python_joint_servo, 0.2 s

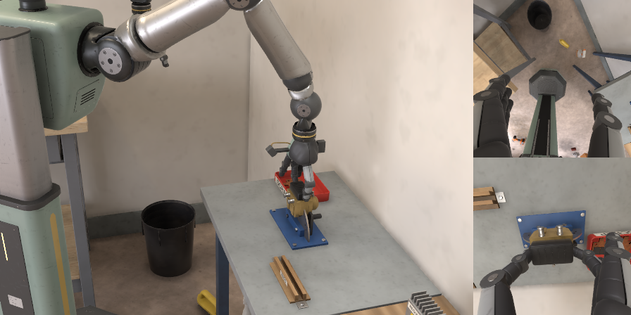R joints 1 126 -60 109 -26 19 61, 228 -647 125, 0 -1 -100, 78 62 0, 59, tips 0 -39 144, 23 89 140, 0 37 146, -23 81 144. L joints 131 3 -116 96 -63 38 -87, 484 -31 316, 0 0 -100, 0 -100 0, 126, tips 0 76 145, 23 -74 147, 0 -74 147, -23 -74 147. Torso joints 740. Base. Camera -1090 -1028 912, 82 35 -46, 40 -92 1
right.servo_j([0.023, 2.201, -1.055, 1.909, -0.455, 0.327, 1.069])
right.gripper.move(0.059)
right.move_thumb(0.000, -0.039, 0.144)
right.move_index(0.023, 0.089, 0.140)
right.move_middle(0.000, 0.037, 0.146)
right.move_ring(-0.023, 0.081, 0.144)
left.servo_j([2.281, 0.049, -2.016, 1.669, -1.096, 0.669, -1.521])
left.gripper.move(0.126)
left.move_thumb(0.000, 0.076, 0.145)
left.move_index(0.023, -0.074, 0.147)
left.move_middle(0.000, -0.074, 0.147)
left.move_ring(-0.023, -0.074, 0.147)
torso.move(0.740)
base.move(0.000, 0.000, 0.000)

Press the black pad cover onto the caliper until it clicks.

right.servo_j([0.026, 2.200, -1.059, 1.910, -0.455, 0.333, 1.068])
right.gripper.move(0.058)
right.move_thumb(0.000, -0.040, 0.144)
right.move_index(0.023, 0.090, 0.140)
right.move_middle(0.000, 0.037, 0.147)
left.servo_j([2.285, 0.049, -2.014, 1.668, -1.098, 0.672, -1.521])
